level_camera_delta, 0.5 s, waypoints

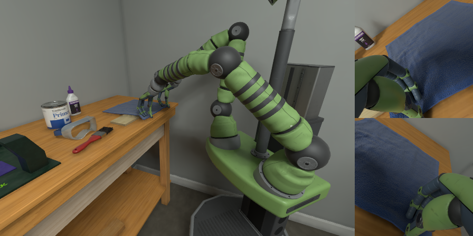R -78 348 1117, -1 100 0, -90 -1 43, 30, tips 15 19 147, 23 64 144, 6 63 144. L -168 349 922, -1 100 0, 90 1 -43, 29, tips 15 -19 147, 23 -63 143, 6 -63 143. Camera 1324, 0 37 93, 100 -1 0

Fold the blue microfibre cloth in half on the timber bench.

R502505499500500499484t500508500i500491500m500491500 L501503499500500500485t500491500i500508501m500508500
